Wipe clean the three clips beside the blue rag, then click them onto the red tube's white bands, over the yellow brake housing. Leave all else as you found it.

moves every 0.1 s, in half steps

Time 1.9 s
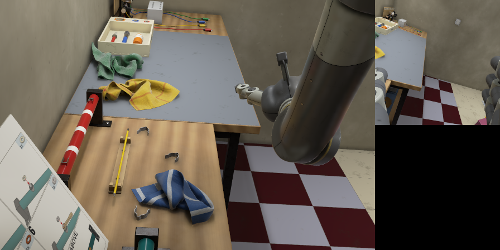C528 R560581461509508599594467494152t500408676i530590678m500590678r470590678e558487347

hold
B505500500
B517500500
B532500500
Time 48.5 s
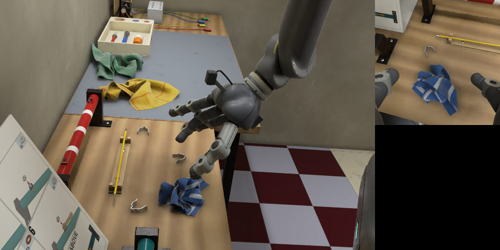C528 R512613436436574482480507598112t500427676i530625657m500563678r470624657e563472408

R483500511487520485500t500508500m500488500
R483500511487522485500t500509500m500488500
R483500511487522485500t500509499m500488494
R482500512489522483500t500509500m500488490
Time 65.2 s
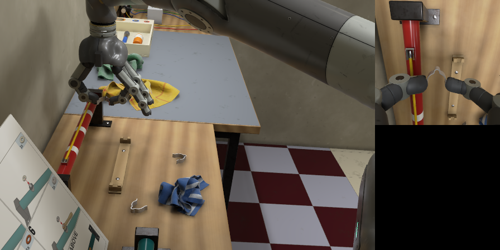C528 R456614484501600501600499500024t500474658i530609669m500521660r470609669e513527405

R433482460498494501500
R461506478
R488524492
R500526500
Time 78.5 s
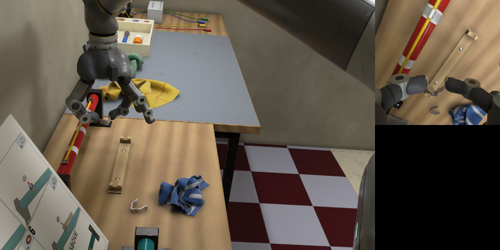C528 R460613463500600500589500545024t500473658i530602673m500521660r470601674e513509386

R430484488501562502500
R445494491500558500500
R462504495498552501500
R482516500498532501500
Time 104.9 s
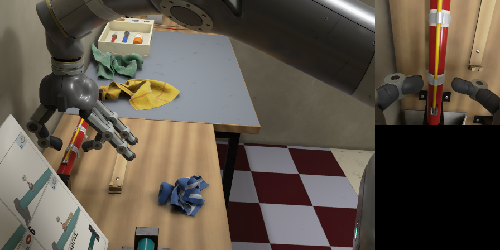C528 R450618438500600500600500503040t500468658i530624657m500530660r470624657e507515366

R522430495504486505500t500496500m500503500
R539432491509472508500t500493506m500511511e536428459
R554438487513460510500t500488515m500514516e550414451
R570446484519454510500t500489515i500503497
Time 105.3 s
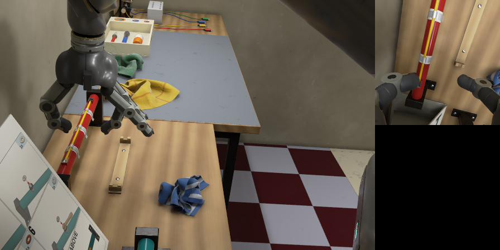C528 R459603436491599508596506527062t500458668i530620661m500543673r470624657e516499358

R581452482519454510500i500503497
R591458479518458506500m500501502
R599462478518462506500t500496502i500503497
R597466477518464503500t500500499i500503497
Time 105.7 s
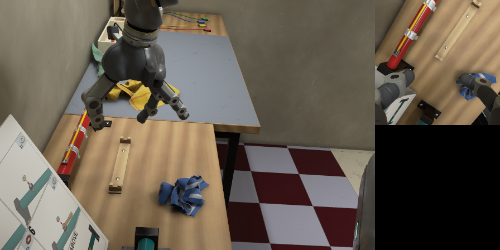C528 R479594432481597517582506557072t500451676i530618662m500546677r470624657e536476351

R589470479518466503500t500501499i500503497
R563480485515472503500i500503497
R536490491513478500500i500503497
R514496499
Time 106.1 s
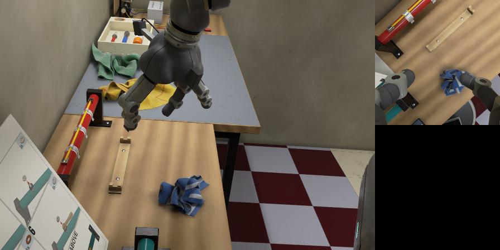C528 R492591429475594523568500573071t500452675i530616665m500546677r470624657e555464351

R502500499502498499500i500505496
R498500501i500506495
hold
Ri500505496
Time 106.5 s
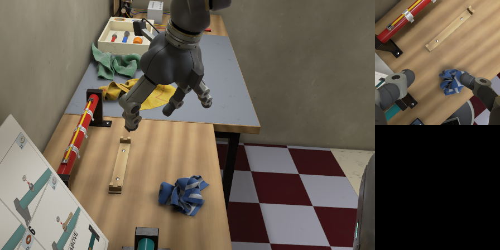C528 R492590429475594523568500573071t500452675i530618663m500546677r470624657e556464351

Ri500505496
Ri500505496
Ri500503497
hold
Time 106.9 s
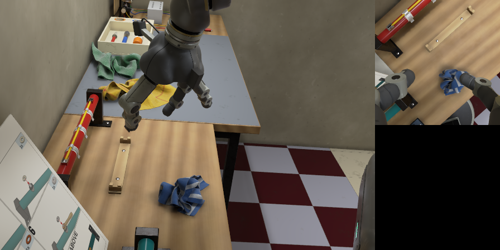C528 R492590429475594523568500573071t500452675i530623658m500546677r470624657e556464351

hold
Ri500501499
hold
hold
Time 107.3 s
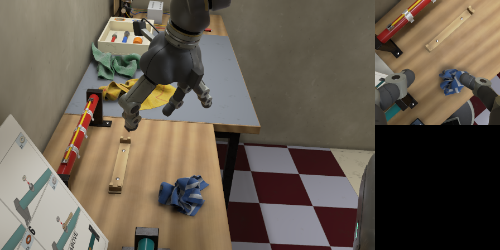C528 R491590429475594523568500573071t500452675i530624657m500546677r470624657e556464351

hold
hold
hold
hold
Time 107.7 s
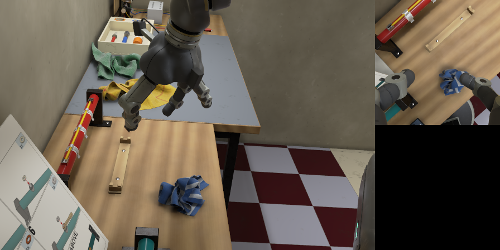C528 R491590429475594523568500573071t500452675i530624657m500546677r470624657e556464351

done
